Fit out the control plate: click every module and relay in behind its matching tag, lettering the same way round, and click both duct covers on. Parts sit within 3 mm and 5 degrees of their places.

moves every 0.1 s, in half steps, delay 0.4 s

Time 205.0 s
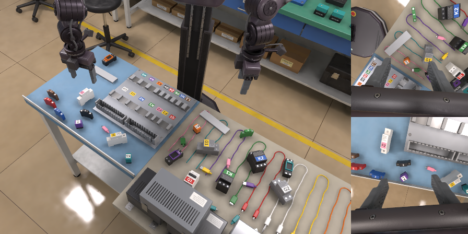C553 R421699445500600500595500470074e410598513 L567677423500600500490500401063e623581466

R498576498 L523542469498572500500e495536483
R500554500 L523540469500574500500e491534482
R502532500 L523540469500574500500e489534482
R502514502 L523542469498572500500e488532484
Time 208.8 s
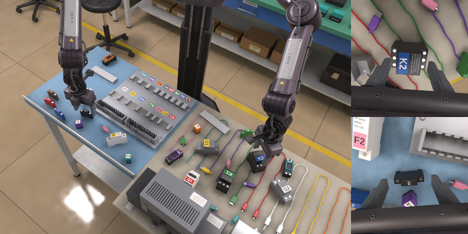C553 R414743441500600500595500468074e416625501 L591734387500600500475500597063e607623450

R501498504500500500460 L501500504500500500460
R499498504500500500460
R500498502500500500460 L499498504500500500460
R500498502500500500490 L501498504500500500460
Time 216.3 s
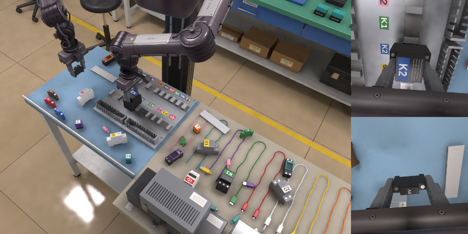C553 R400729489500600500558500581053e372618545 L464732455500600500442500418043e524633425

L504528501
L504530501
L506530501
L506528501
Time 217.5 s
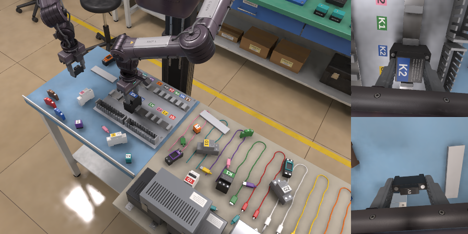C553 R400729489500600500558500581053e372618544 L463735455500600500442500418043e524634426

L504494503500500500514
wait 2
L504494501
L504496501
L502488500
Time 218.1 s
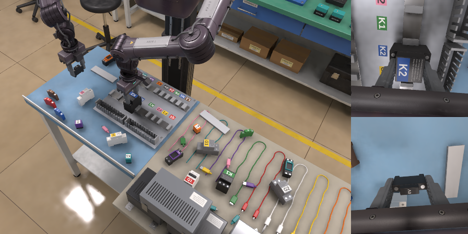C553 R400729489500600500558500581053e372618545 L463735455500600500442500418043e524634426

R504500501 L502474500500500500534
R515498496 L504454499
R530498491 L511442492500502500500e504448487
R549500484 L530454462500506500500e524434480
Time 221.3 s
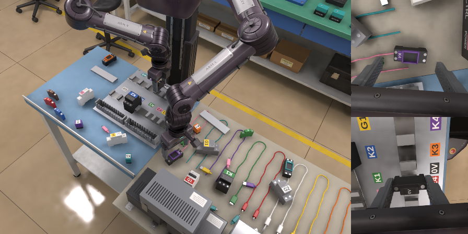C553 R493736475500600500557500582053e424641472 L511734392500600500422500438091e563619420

hold
R500508502
R500516502
R499518504
R499518504
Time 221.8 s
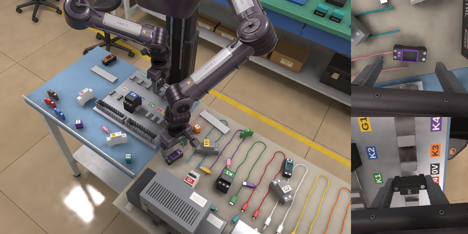C553 R492736475500600500557500582053e424641472 L510734392500600500422500438091e563619419

R500518502
R498518502
R500520502500500498500
R500520502
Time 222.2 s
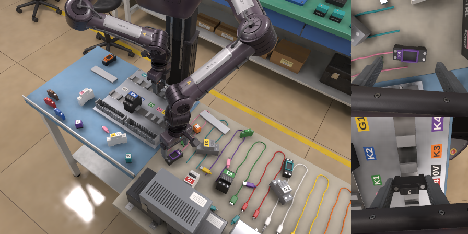C553 R492739475500600500557500582053e424642472 L510734392500600500422500438091e563619419

R499518504
R499522504
R500526502
R500530502
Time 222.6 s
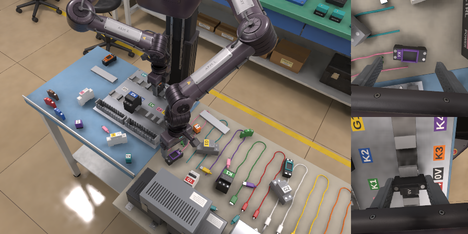C553 R492744475500600500557500582053e424645473 L510734392500600500422500438091e563619419

hold
R499528504
R499518504
R499506504
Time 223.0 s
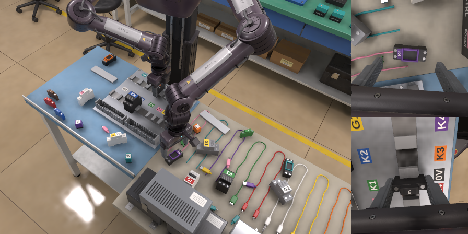C553 R492744475500600500557500582053e425645473 L510734392500600500422500438091e563619419

R499500504
R499496504e501490496
Re501490496
hold
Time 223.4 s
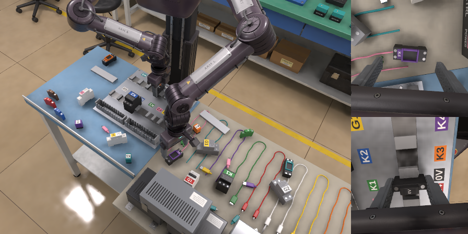C553 R492744475500600500557500582053e424645474 L510734392500600500422500438091e563619419

hold
R499496504498500500514 L497510504
L497524506
L497538504
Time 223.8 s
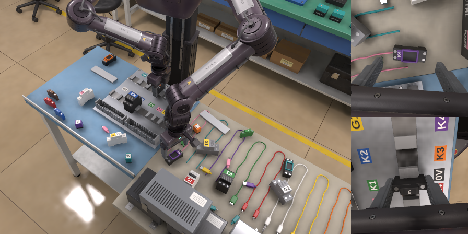C553 R492744475500600500557500582053e425644473 L510734392500600500422500438091e563619419

L499546504
L499544504
L500534502
R500500500500500500500 L500522502
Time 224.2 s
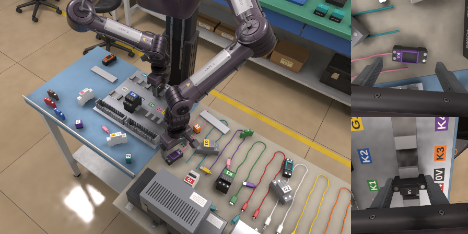C553 R492744475500600500557500582053e425644473 L510737392500600500422500438091e562620419

R500500500 L500512502498500500460
L500504502498500500460
L500498502500500500460
hold
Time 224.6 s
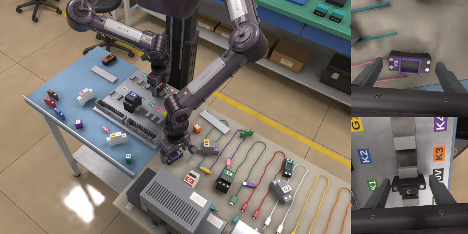C553 R492744476500600500557500582067e424644473 L510746392500600500422500438091e558627420

L499498504500500500460
L499498504500500500460
R498498502 L500496502500500500490
R498486502 L500484502500500500490
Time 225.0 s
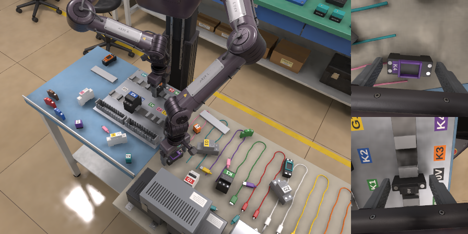C553 R492744475500600500557500582067e425644473 L510748392500600500422500438089e558628420

R498470502500500500507 L500468502500500500490
R493450503500502500500 L499446504
R481438503500508500500e479454491 L496426510
R447448500500520500500e452438498 L486422534500496500500
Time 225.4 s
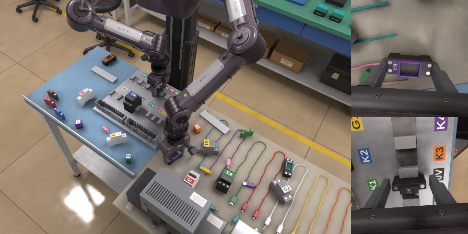C553 R492744475500600500557500582067e425644473 L510748392500600500422500438070e558628420

R413466498500530500500e419452523 L478430561500494498500
R395486497500536500500e405472545 L468454584500494498500
R389498496500538500500 L460478599500492500500
R391502496500540500500e407492574 L461494605500492500500
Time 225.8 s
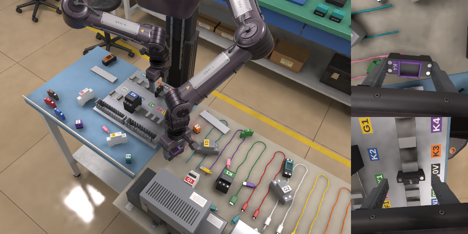C553 R490734475500600500560500580074e422638472 L510737393500600500422500438070e562621420

R393504495500540500500 L463500605500492500500
R395504495500538500500 L465504606500490500500
R395502495500538502500 L465504606502490500500
R393502497500538502500 L463504603502492500500e444518497
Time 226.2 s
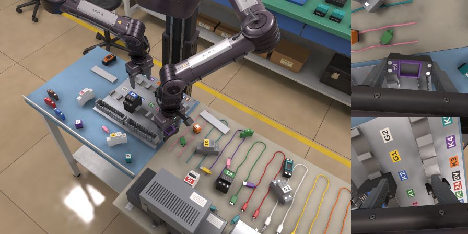C553 R469729474500600500578500562074e402630480 L503726410500600499425500434070e565617420

R393504495500538500500 L463504603500492500500
R393504495500538500500 L463504605500492500500
R393502495500538500500e473482567 L463502605500492500500
R395502495500538500500e481482556 L463502603500490500500
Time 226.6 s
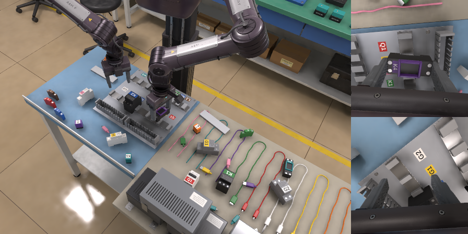C553 R445730472500600500594500535074e384627499 L495727433500600500430500429070e558621419

R396502493500538502500e486488546 L465504604500490500500
R395502495500540502500e491492541 L465504604500492500500e410530532
R397500495500540500500 L466508600500492500500e403510537
R397500495500538500500 L472520587502492500500e419512539
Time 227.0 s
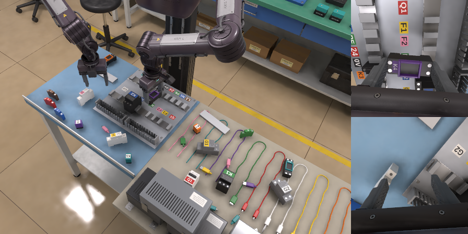C553 R421731471500600500600500506074e376624516 L486728456500600500434500424070e542627420

R398502493500538502500 L479530566502494500500
R410502493500534502500 L490532539
R428500496500528500500 L497528516500498502500
R448498496500520500500 L501516504
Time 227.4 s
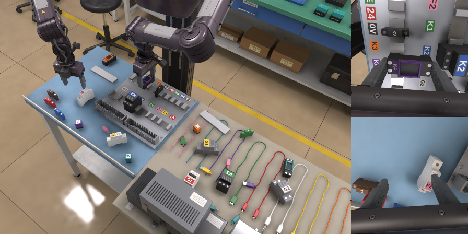C553 R397732470500600500597500476074e373621527 L477730479500600499440500420070e521633427

R466498498500512502500
R486498502500506502500
R498498502
hold
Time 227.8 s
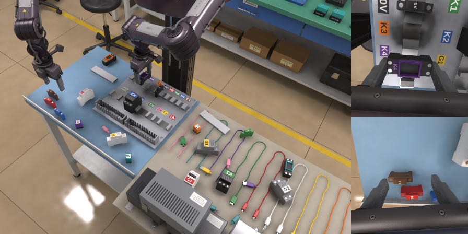C553 R376733468501600500588499452074e373621530 L474736488500600500442500418070e513638433

hold
hold
hold
R504498501 L504500499
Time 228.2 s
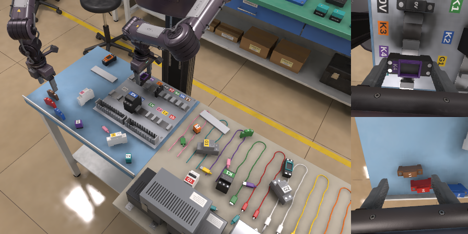C553 R371733468500600500584500446074e373621530 L474737488500600500443500418070e513639433

R506498499 L506500499
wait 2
R504498503
L502498500
L502502500
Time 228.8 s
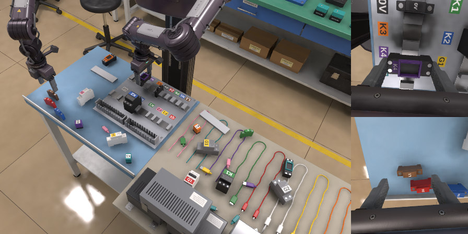C553 R371733468500600500584500446074e373622530 L474737488500600500442500418070e513639433

L502508500498502498500
L502514500
L502516500
L502516500
L502516500
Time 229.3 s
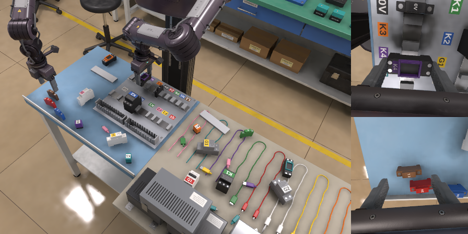C553 R372733468500600500584500447074e373622530 L474738488500600500442500418070e513639433

L504518503
L504520503
L502520500
L502522500
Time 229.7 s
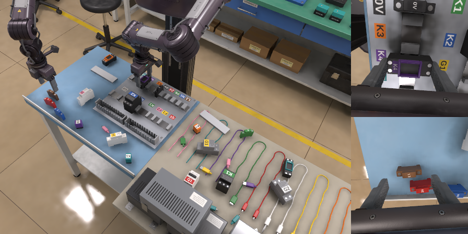C553 R371733468500600500584500447074e373622530 L474741488501600499442500419070e513641434

R502498500 L502526498
L504526499
L504530499
hold
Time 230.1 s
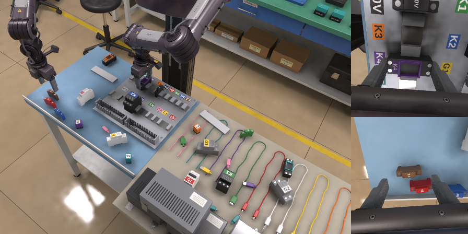C553 R372733468500600500585500447074e373621530 L474745488501600499442500419071e513643435

L504524499
L504514499
L504504499
L504498499e494494501
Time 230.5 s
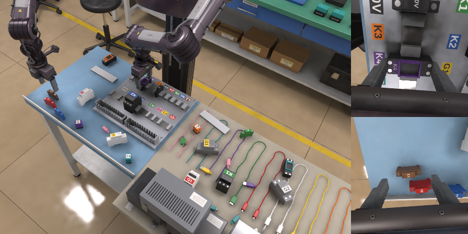C553 R372733468500600500585500447074e373622529 L474745488500600500442500419071e513643435

L502494500
hold
hold
hold
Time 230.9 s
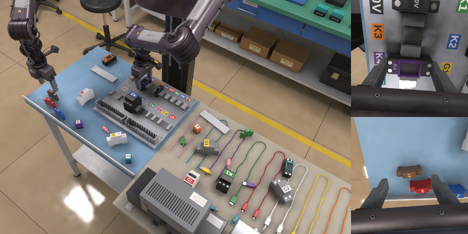C553 R371733468500600500584500447074e373622530 L474745488500600500442500419070e513643435

hold
R502510502 L502494500500500500514
R500526502
R502542500
R502550500e507520469
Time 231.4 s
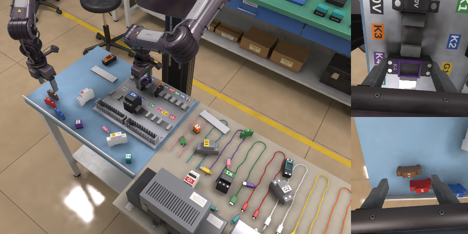C553 R371732468500600500584500447074e373622530 L474745488501600499442500419070e512642435

R502548502
R502536500
R504522503
R504510503500500500460 L504500501
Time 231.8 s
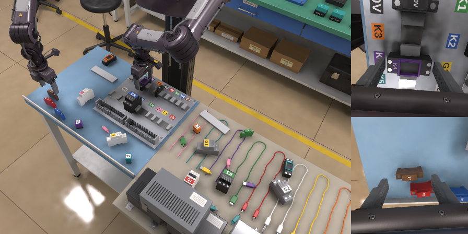C553 R371738467500600500585500447074e373624528 L474744488501600499442500419084e512642435

R502502500500500500460
R502498500500500500460
hold
R502498500500500500460
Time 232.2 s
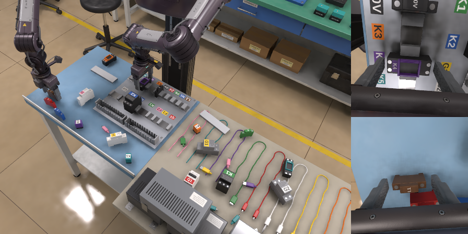C553 R371747468500600500584500447074e375627524 L474744488501600499442500419084e512642435

R502498500500500500490
R504496501500500500490 L502496502
R504486503500500502490 L502486502
R502470502 L502472500500500500471
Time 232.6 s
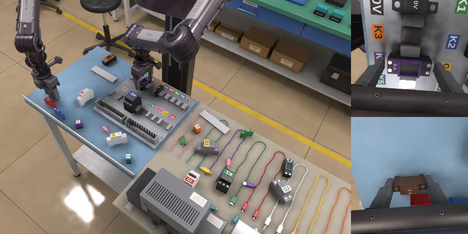C553 R371747468500600500584500446053e375628523 L474744488501600499442500419084e513642435

R504448503500500500500 L505452497500502500500
R508432501500498500500 L506436487500506500500
R526420500500490500500 L509438455500516500500
R548416502500484500500e495468519 L516450424500528500500
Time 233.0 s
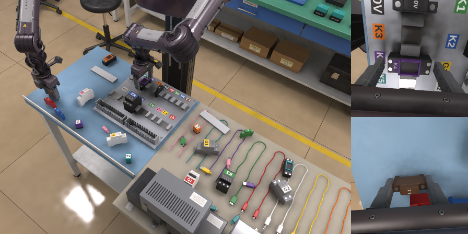C553 R371746468500600500584500447053e374627524 L474743488501600499442500419084e512641435

R571428499500476500500e497470508 L519464406500536500500
R587446498502468500500 L520476400500538500500
R599462502502464500500 L521480398500538500500e561448472
R601474502500462498500 L520480400500538500500
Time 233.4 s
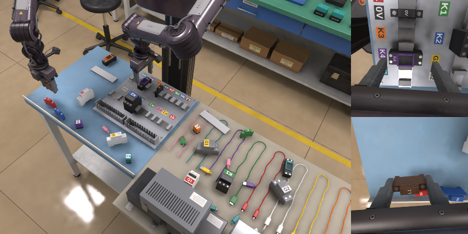C553 R374733468500600500586500449053e373622530 L475731483501600499437500423069e516634430

R603486503500462498500 L518480400500540500500
R605492503500462500500 L521480398500540500500
R607496501500460500500e512500437 L521482398500538500500
R608500499500460500500 L521482398500538500500
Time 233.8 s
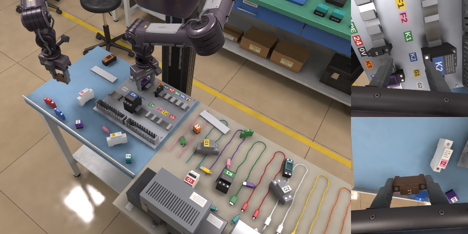C553 R392720467499600500595501470053e372617530 L479724461501600499418500443055e530621421

R608500499500462500500 L521480398500540500500e531464499
R607502503500462498500 L520480400500540500500e520464501
R605504503500462498500 L518482400500540502500
R605502503500462500500 L520480400498540500500
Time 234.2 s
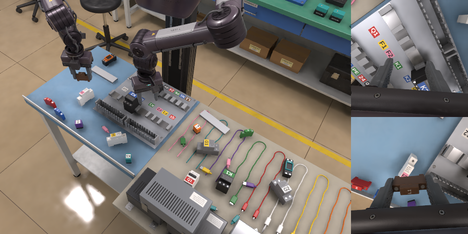C553 R415718468500600500600500500053e374617520 L483720438501600500404501470055e543613419

R607502501500462500500 L520480400498538500500
R605502501500462500500 L518480400500538500500
R605502503500460500500e576508417 L520480400500540500500e494506499
R605502501498460500500e588486417 L518480404500540500500e490520498
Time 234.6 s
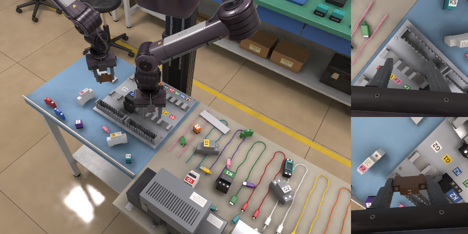C553 R438719468500600500595500530053e381620503 L487716415500600500400500501055e549605419

R605504501498462500500e593488426 L518484414500534500500e486524498
R601508502500464500500e591506442 L514484429498528500500e478520498
R585520504500468498500e575520462 L510488451498520500500
R564530504500476498500e561524475 L505492470498514500500
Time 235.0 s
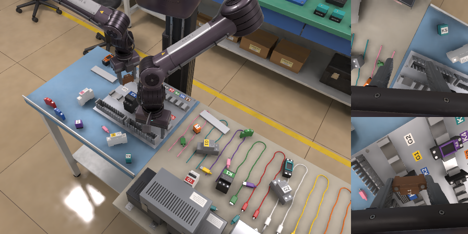C553 R461719468500600500582500557053e396623484 L491712392500600500405500530055e549603419

R536530504500486500500 L500494488
R512526504 L498496498500502500500
R502514502
hold
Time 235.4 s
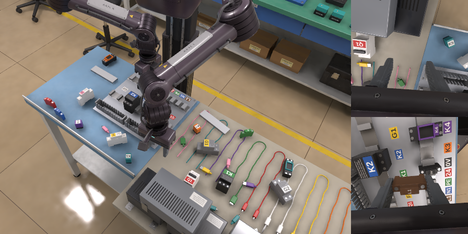C553 R483722467500600500563500578053e416624470 L494709375500600500413500550055e547606419

hold
hold
L499498504
R497500504
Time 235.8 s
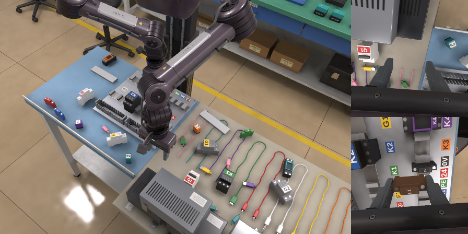C553 R488728468500600500558500581053e422627468 L494709373500600500415500553055e545606419

R495500505 L497498508
L497498508
hold
hold
hold
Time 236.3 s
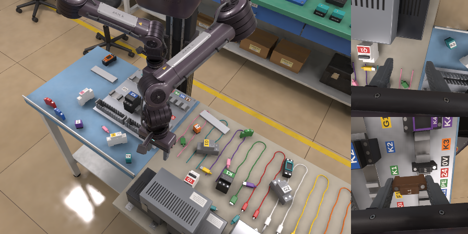C553 R488728468500600500558500581053e422627468 L494709373500600500415500553055e545606419

B500506500
B499518500
B497531500
B497541501
B497546501
